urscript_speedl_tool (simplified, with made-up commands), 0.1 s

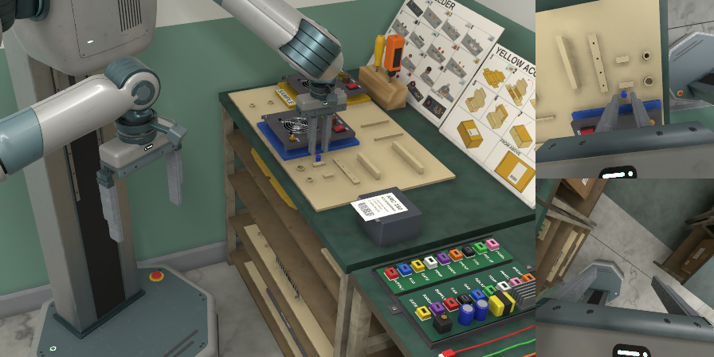R -207 728 939, 0 100 0, -64 0 -77, 128. L 151 977 1569, 0 100 0, -93 0 -37, 27. Base. Camera 1027, 1 57 82, 100 -1 0

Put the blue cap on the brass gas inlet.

right: speedl(in_tool([0.000, 0.000, 0.000, 0.00, 0.00, 0.00]), a=5)
right: rq_move(0)
left: speedl(in_tool([0.000, 0.000, 0.000, 0.00, 0.00, 0.00]), a=5)
left: rq_move(200)
set_base([0.000, 0.000, 0.00])
